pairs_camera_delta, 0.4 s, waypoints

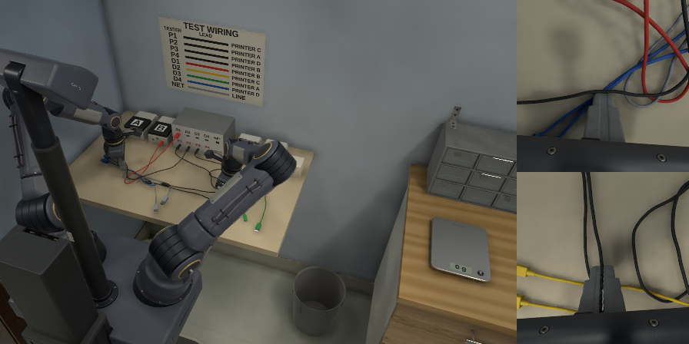R -129 75 1552, -27 67 69, 31 -62 72, 2. L -517 -21 1662, 2 74 67, 20 65 -73, 0. Base. Camera 1116, 3 -75 -66

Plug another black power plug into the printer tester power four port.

R: position x=+43 y=+6 z=-15 rotation rx=+0.2 ry=+0.0 rz=-0.1 grip=-2 | L: position x=+0 y=+2 z=+1 rotation rx=+0.0 ry=-0.4 rz=-0.3 | base forward=-1 left=-1 turn_left=+0.0
